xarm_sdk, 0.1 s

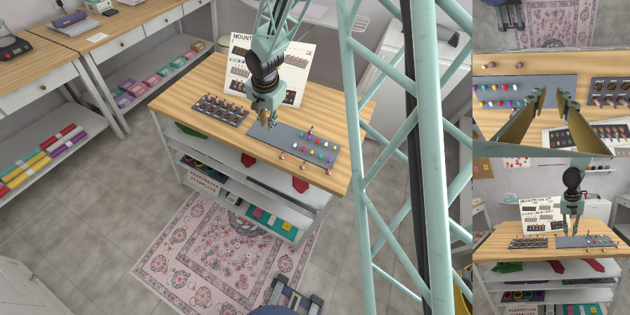R 696 487 112, 26 -2 -97, 16 99 2, 30. Camera 43 248 777, 52 31 -80, 51 -86 0
arm.set_servo_cartesian([696.2, 487.1, 111.6, 178.7, 14.8, 170.5])
arm.set_gripper_position(144)

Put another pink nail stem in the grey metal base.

arm.set_servo_cartesian([668.9, 433.4, 110.6, 180.1, 14.0, 167.9])
